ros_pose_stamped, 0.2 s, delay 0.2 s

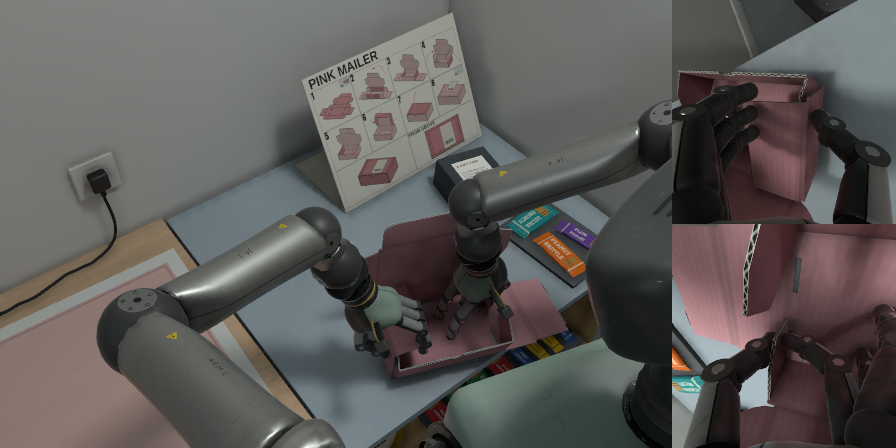R 509 -192 36, 6 -26 -96, -8 96 -26, 0, tips 0 -12 145, 23 84 142, 0 3 144, -23 79 144. L 456 5 83, -20 -43 -88, 17 87 -47, 49, tips 0 35 145, 23 -32 147, 0 -32 147, -23 -31 146. Base. Camera -78 323 1059, 63 -23 -74, -35 -94 0
right_pose: {position: {x: 0.5094, y: -0.1917, z: 0.0362}, orientation: {x: -0.044, y: 0.990, z: -0.132, w: 0.024}}
right_gripper: {position: 0.0000}
right_thumb: {thumb_x: 0.0000, thumb_y: -0.0119, thumb_z: 0.1448}
right_index: {index_x: 0.0230, index_y: 0.0842, index_z: 0.1416}
right_middle: {middle_x: 0.0000, middle_y: 0.0029, middle_z: 0.1444}
right_ring: {ring_x: -0.0230, ring_y: 0.0789, ring_z: 0.1443}
left_pose: {position: {x: 0.4564, y: 0.0048, z: 0.0834}, orientation: {x: -0.106, y: -0.963, z: 0.234, w: 0.080}}
left_gripper: {position: 0.0493}
left_thumb: {thumb_x: 0.0000, thumb_y: 0.0349, thumb_z: 0.1454}
left_index: {index_x: 0.0230, index_y: -0.0325, index_z: 0.1467}
left_middle: {middle_x: 0.0000, middle_y: -0.0322, middle_z: 0.1466}
left_ring: {ring_x: -0.0230, ring_y: -0.0313, ring_z: 0.1456}
base: {forward: 0.0000, left: 0.0000, turn_left: 0.000}

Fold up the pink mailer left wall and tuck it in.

right_pose: {position: {x: 0.5058, y: -0.1932, z: 0.0264}, orientation: {x: -0.051, y: 0.987, z: -0.152, w: 0.016}}
right_thumb: {thumb_x: 0.0000, thumb_y: 0.0139, thumb_z: 0.1306}
right_index: {index_x: 0.0230, index_y: 0.0785, index_z: 0.1445}
right_middle: {middle_x: 0.0000, middle_y: -0.0295, middle_z: 0.1218}
right_ring: {ring_x: -0.0230, ring_y: 0.0776, ring_z: 0.1450}
left_pose: {position: {x: 0.4557, y: 0.0087, z: 0.0806}, orientation: {x: -0.052, y: -0.968, z: 0.230, w: 0.083}}
left_gripper: {position: 0.0568}
left_thumb: {thumb_x: 0.0000, thumb_y: 0.0374, thumb_z: 0.1448}
left_index: {index_x: 0.0230, index_y: -0.0360, index_z: 0.1467}
left_middle: {middle_x: 0.0000, middle_y: -0.0356, middle_z: 0.1465}
left_ring: {ring_x: -0.0230, ring_y: -0.0403, ring_z: 0.1478}
